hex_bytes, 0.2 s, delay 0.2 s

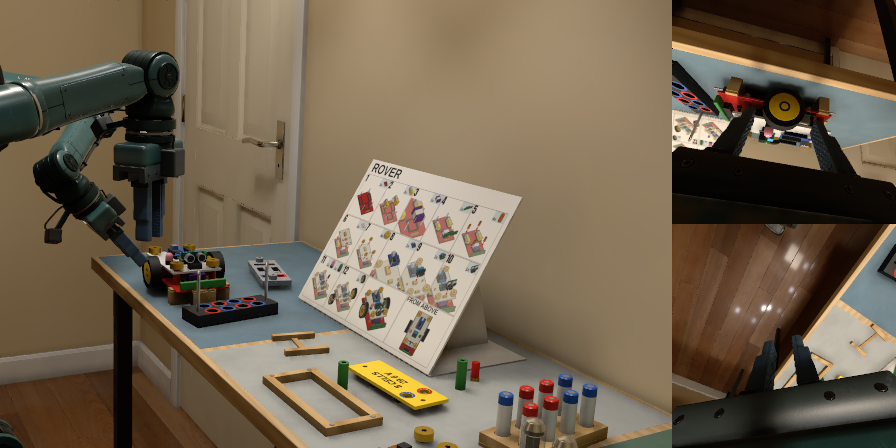R -241 256 1136, 0 100 0, 28 0 96, 21. L -355 393 1538, 57 76 32, -49 0 87, 68. Base. Camera 471, 1 20 98, 100 -5 0

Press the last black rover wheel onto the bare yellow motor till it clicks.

800800800800800800CF780080080080080080062A800800800
